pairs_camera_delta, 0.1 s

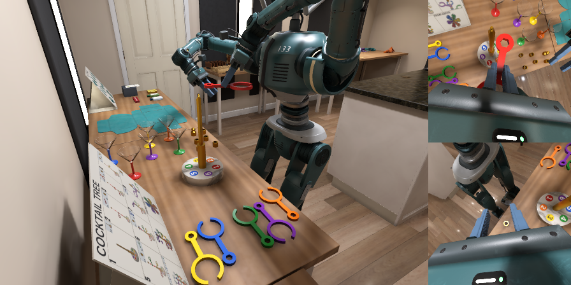R -6 -225 1077, 68 72 11, -32 44 -84, 42. L 38 -212 845, -48 76 43, 7 -46 89, 13. Base. Camera 566, -2 -89 -46

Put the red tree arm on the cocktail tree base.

R: position x=+0 y=-1 z=+0 rotation rx=+0.0 ry=+0.0 rz=+0.0 | L: position x=-8 y=+3 z=-7 grip=-13
